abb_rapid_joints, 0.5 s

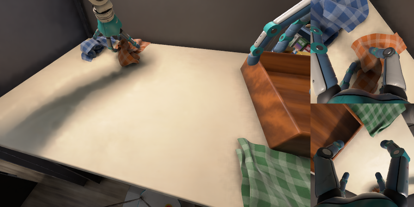R joints 65 45 -58 119 81 -100 -6, 368 -149 167, -1 0 -100, 0 100 0, 104, tips 0 -59 123, 59 0 123, 0 59 123, -59 0 123. L joints 60 42 -66 67 -127 62 44, 635 310 38, 42 10 -90, 91 0 42, 43, tips 0 29 123, 96 0 108, 0 -28 123, -93 0 111. Torso joints 526. Base. Head 14 49. Camera 152 19 267, 64 16 -75, 25 -97 0
T_ROB_R: MoveAbsJ [64.9,44.6,-58.0,119.0,80.8,-100.4,-6.5], vmax, fine, tool0;
T_ROB_R: g_MoveTo 104.1;
T_ROB_R: Set_thumb [0.0,-58.7,123.0];
T_ROB_R: Set_index [58.7,0.0,123.1];
T_ROB_R: Set_middle [0.0,58.9,122.7];
T_ROB_R: Set_ring [-58.8,0.0,122.7];
T_ROB_L: MoveAbsJ [59.6,42.2,-65.8,66.7,-126.8,61.6,43.5], vmax, fine, tool0;
T_ROB_L: g_MoveTo 43.5;
T_ROB_L: Set_thumb [0.0,28.7,122.9];
T_ROB_L: Set_index [96.4,0.0,108.1];
T_ROB_L: Set_middle [0.0,-28.1,123.3];
T_ROB_L: Set_ring [-93.4,0.0,111.1];
Set_torso [525.8];
Set_base [0.0,0.0,0.0];
Set_head [14.2,48.8];

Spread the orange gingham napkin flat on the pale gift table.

T_ROB_R: g_MoveTo 103.7;
T_ROB_R: Set_index [58.4,0.0,123.6];
T_ROB_R: Set_middle [0.0,59.0,122.6];
T_ROB_R: Set_ring [-59.2,0.0,122.4];
T_ROB_L: MoveAbsJ [59.5,41.4,-66.0,65.4,-127.0,60.9,43.2], vmax, fine, tool0;
T_ROB_L: g_MoveTo 44.0;
T_ROB_L: Set_thumb [0.0,28.9,122.9];
T_ROB_L: Set_index [95.6,0.0,108.7];
T_ROB_L: Set_middle [0.0,-28.5,123.4];
T_ROB_L: Set_ring [-96.8,0.0,107.8];
